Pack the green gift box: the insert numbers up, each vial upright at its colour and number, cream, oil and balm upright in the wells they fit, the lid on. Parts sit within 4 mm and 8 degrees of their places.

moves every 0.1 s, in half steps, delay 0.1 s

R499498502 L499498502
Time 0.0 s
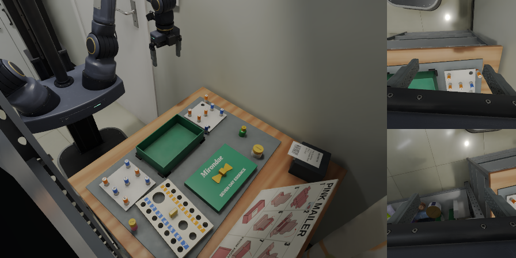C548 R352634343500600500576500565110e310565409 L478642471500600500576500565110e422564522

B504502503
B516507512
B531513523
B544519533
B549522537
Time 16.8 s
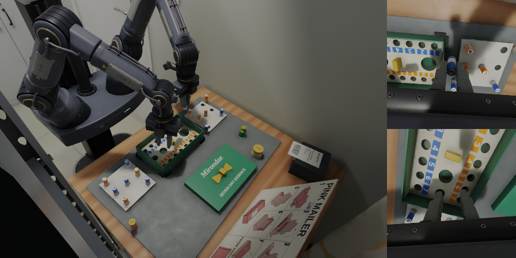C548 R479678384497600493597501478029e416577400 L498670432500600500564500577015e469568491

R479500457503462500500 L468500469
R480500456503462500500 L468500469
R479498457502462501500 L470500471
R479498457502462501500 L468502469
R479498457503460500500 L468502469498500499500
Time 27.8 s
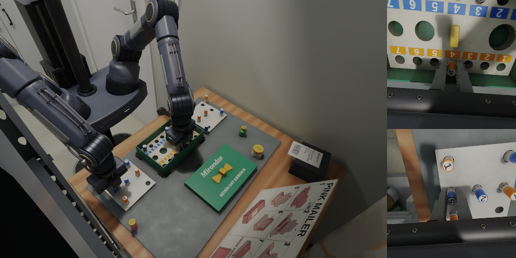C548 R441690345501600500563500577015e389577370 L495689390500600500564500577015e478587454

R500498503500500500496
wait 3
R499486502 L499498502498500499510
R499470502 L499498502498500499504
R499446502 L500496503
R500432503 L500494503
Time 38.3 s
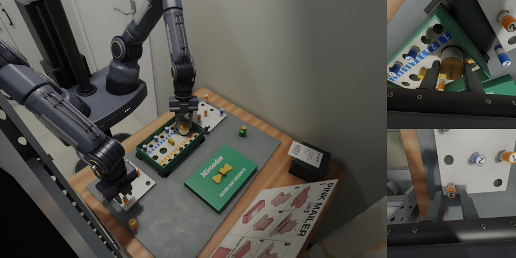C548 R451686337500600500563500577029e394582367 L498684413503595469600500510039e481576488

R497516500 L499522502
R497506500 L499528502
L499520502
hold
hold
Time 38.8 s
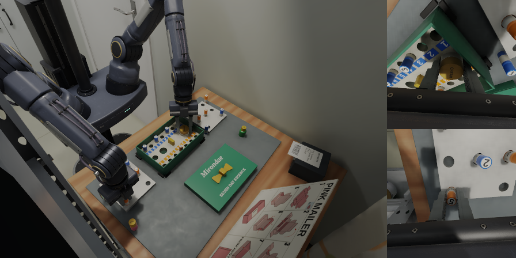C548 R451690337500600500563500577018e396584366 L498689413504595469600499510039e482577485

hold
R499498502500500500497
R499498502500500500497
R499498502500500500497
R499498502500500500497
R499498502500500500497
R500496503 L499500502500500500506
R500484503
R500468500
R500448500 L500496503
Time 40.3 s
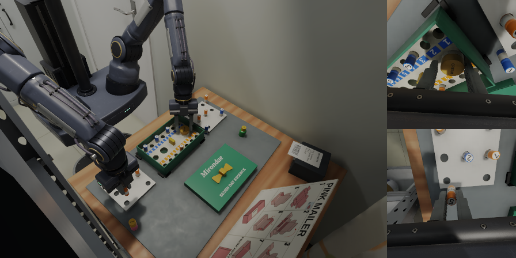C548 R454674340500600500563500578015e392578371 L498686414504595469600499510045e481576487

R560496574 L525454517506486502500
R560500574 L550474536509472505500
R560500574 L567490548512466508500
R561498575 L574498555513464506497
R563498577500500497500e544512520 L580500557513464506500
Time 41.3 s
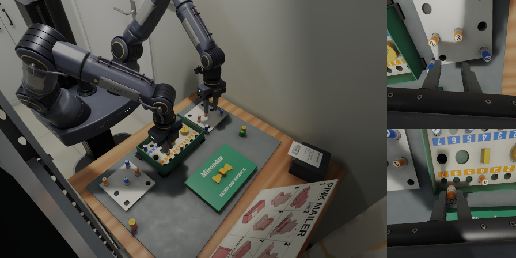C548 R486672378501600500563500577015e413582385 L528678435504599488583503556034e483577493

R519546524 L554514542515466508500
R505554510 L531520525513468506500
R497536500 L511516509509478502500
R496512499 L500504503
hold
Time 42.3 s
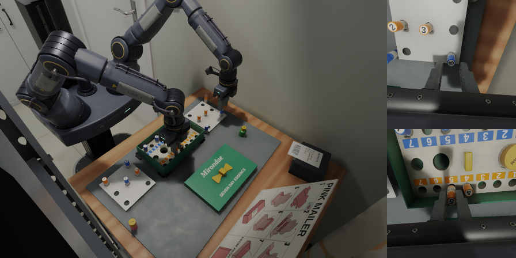C548 R491682385501600500563499577015e421587387 L540682444500600500563500577028e489582488

R496498499 L496496499
hold
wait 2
R500500500 L499508502
R502504501 L499518502
R502506501 L497524500
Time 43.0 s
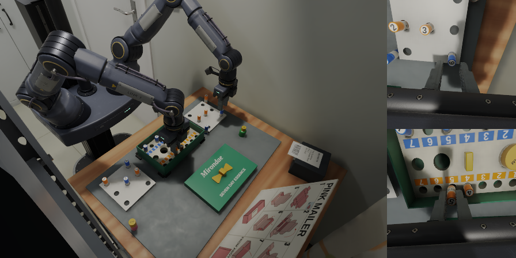C548 R490682385501600500563499577015e421586387 L540682444500600500563500577028e489583488

R500506500 L497526500
R497508500 L497526500
R497514500 L497524500500500500484
R497524500 L497514500
R497528500
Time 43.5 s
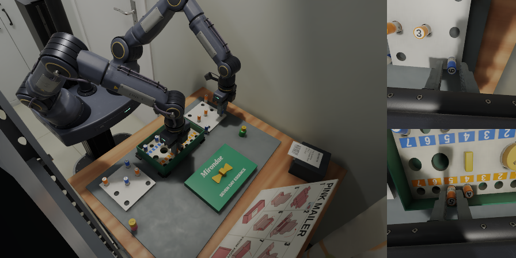C548 R491685385501600500563499577015e422588387 L540689444500600500563500577028e491585487

R497518500 L500498500
R497506500 L498498499
hold
hold
L497498500498500499496
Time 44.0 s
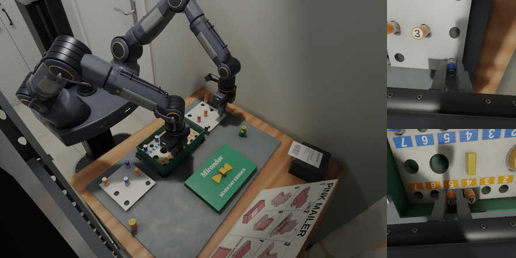C548 R491689385501600500563499577015e423589386 L540690444500600500563500577015e492586487

hold
hold
hold
R497498500500500500504 L497484500
L497468500
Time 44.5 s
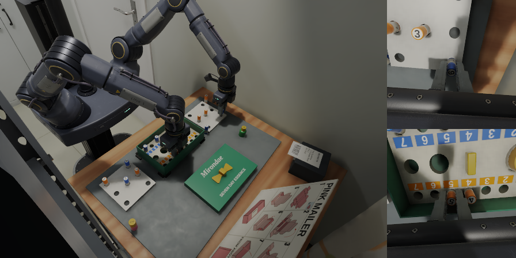C548 R491689385501600500563499577015e423589386 L540690444500600499563500577015e492585487

R499496502 L498446499
R499494502 L496432499
R497482500 L487430494
R497470500 L474440485
R497454500 L456462472
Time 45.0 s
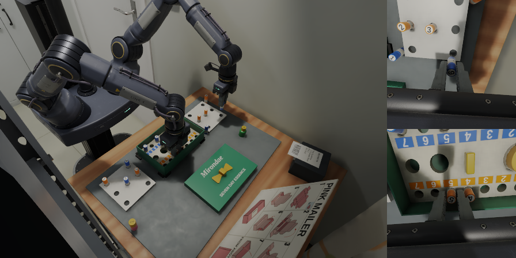C548 R491687385501600500563500577019e423589387 L538675443500600499563501577015e487580490

R495446496500502500516 L441478464
R489460479500516500500 L434490460
R479478460500532500500 L432496459
R472494444500538500500 L434500457
R469498438500538500500 L432498459
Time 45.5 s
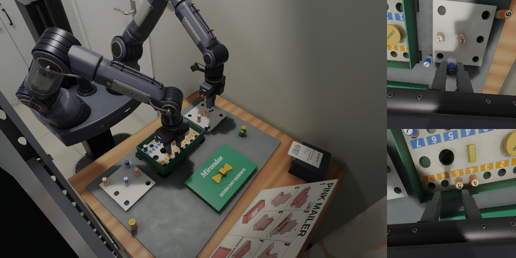C548 R489678381501600500572500570035e418585387 L525671434500600499563500577015e480575488

R466498436500540500500 L431498458
R466498433500540500500 L431498458
R468498434500540500500 L432498459
R468500437500538500500 L434498460
R468498437500538500500 L434498460
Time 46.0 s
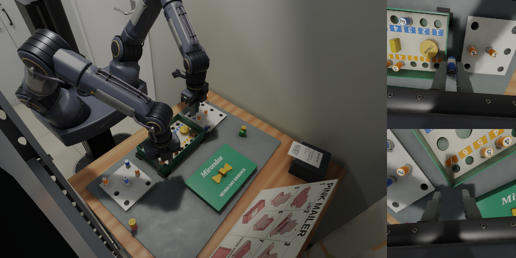C548 R481678362500600500593500537035e413583382 L506671422500600499563500577015e476573483

R466498436500538500500 L434500460
R469498435500540500500 L435500459
R468500434500540500500 L432500459
R468500437500540500500 L432498459
R468498437500538500500 L432498459500502500500e491504468
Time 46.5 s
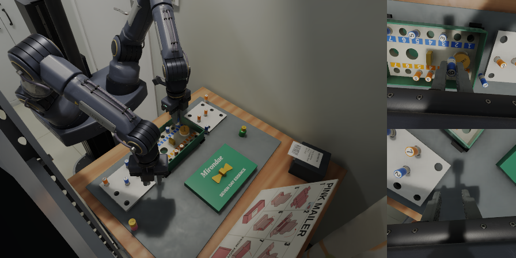C548 R473678345500600500600500502035e410584377 L489672411500600500563500577015e472572477

R469498438499538502500 L434498460
R469498438499538502500 L435498462
R468500437500538500500 L434500460
R468500437498538499500 L435506462
R471506439498540499500 L447516467
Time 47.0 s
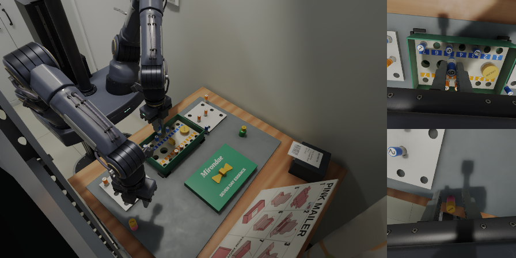C548 R465678328500600500595500467035e408586372 L472672400500600500564500577015e468572468

R474510448500540500500 L463526478
R482514466500538500500 L482542490
R490516484499536502500 L494552500
R498512496500522500500 L500536503
R500502500498508499500
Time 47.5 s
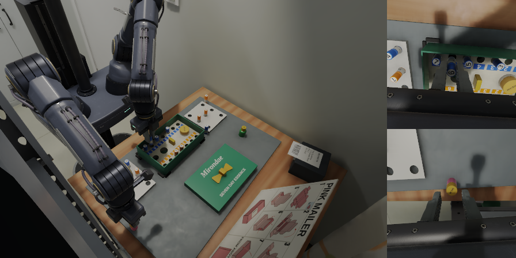C548 R460682318500600500578500437035e409590368 L465682395500600500564500577015e466576459

hold
hold
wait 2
R499498504 L500500503
R500500506 L502500504
hold
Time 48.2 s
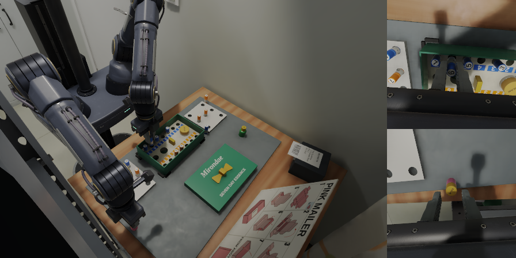C548 R460682318500600500577499436035e409590368 L466682395500600500564500577015e466576458

R500498503
hold
hold
R499518502 L499504502
R499538502 L496508502
R499542502 L497514503
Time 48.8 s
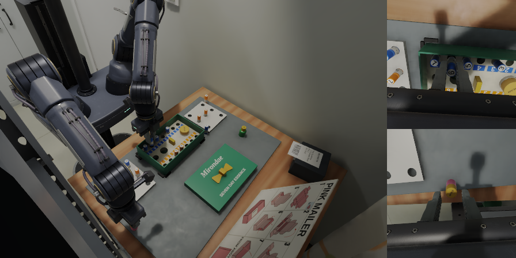C548 R461684318500600499577499436035e410591368 L466683395500600500564500577015e466576458

R499530502500500500483 L499516502
R499514502 L500524503
L499528502
R500500503 L499520502
hold
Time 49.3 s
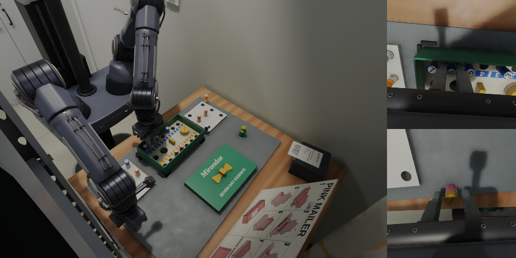C548 R461690318500600500577500436028e411594367 L466689395500600500564500577015e467578455

hold
hold
R499498502500500500497
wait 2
R499484502 L500498503500500500510
R499468502 L500498503500500500504
R500446503
R499432504500498500500e483480507 L499494502
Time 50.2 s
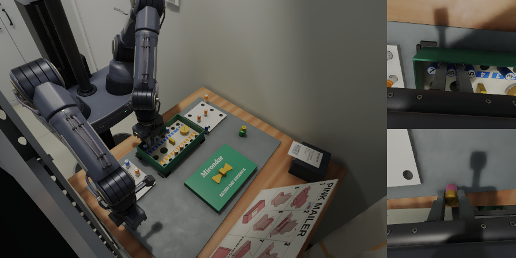C548 R461688318500600500577500436021e411592367 L466689395500600500564500577015e467579455

R501434511500484500500e481478507 L499482502
R503444521500468500500 L499470502
R507462538500462500500 L499456502
R509474553500460500500 L502446504500500500510
R511488563500462500500 L515458516
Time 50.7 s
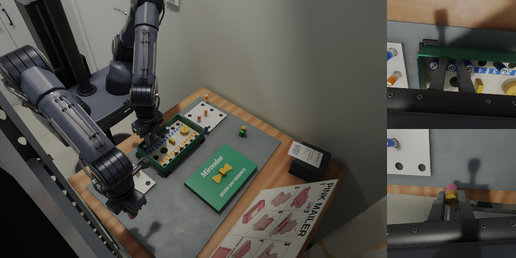C548 R461673322500600500587500452021e406586370 L466683395500600500564500577019e466577458

R511494566500462500500 L532480528
R511498563500462500500 L545496537
R510498565500460500500 L549498541
R511498566500460500500 L554498542
R511498566500462500500 L552498543
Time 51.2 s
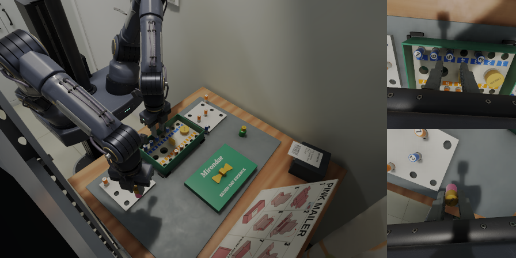C548 R464671338501600500599499485021e403580376 L474678402500600500564500577029e469574466

R511498563500462500500 L551500542
R508498563500462500500 L551500542
R510500565500460500500 L554498542
R510500565500462500500 L552498543
R511498563500462500500 L552498543
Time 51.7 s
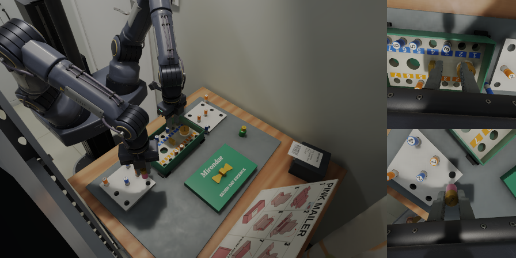C548 R467671355501600500598500521021e402576380 L488678413500600500564500577029e473573475

R511498563500462500500 L551500542
R508498563500462500500 L552498541
R510500565500460500500 L552498541
R510502562500462500500 L549500541
R509508559500462500500 L551502542
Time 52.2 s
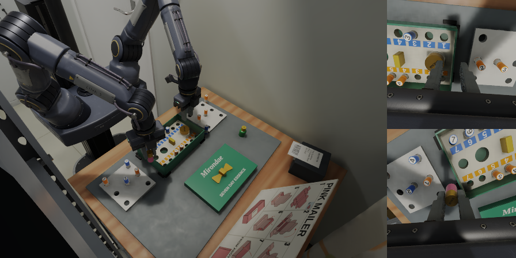C548 R470671371501600500584500554021e402574384 L502678424500600499564500577029e476573482

R507516546501462498500 L548506539
R503526532501464498500 L542510534
R500540516500476500500 L527514521
R499550504 L514516512e516512500
R497536500 L505512504e511508499
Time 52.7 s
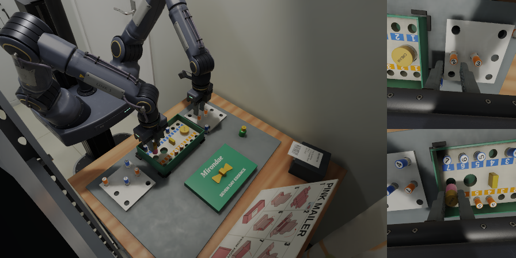C548 R472677382501600500564499577021e405576385 L513680433500600500564500577029e479574486

R497512500 Le507504498
hold
hold
hold
L497498500
R498498499 L496498499
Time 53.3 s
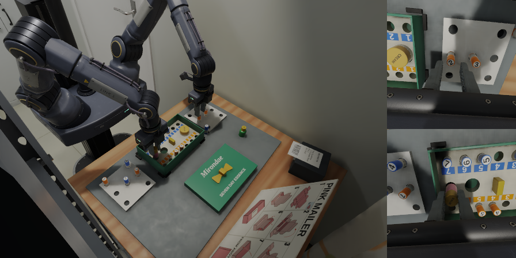C548 R471682382501600500563499577021e407577384 L514682434500600500564500577029e480575487

R497498497
L496498499
hold
hold
hold
R499504502 L499518502
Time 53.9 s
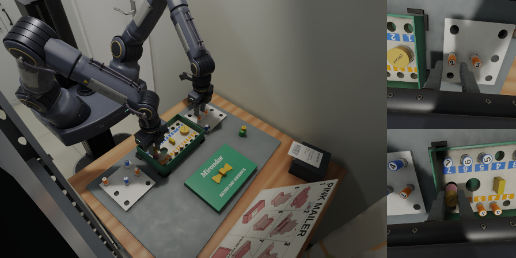C548 R471682381501600500564499577021e407577384 L514682433500600500564500577029e480575486

R499508502 L499538502
R500514500 L497542503
R498516499 L499530502500500500483
R497524500 L499516502
R497528503
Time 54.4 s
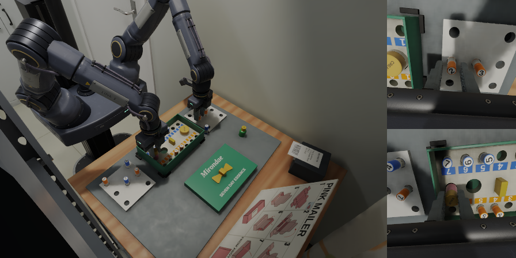C548 R472685381501600500564499577021e409578384 L514689434500600500564500577029e483578484

R499520502
hold
hold
R499498502 L498498499500500500497
L498498499500500500497
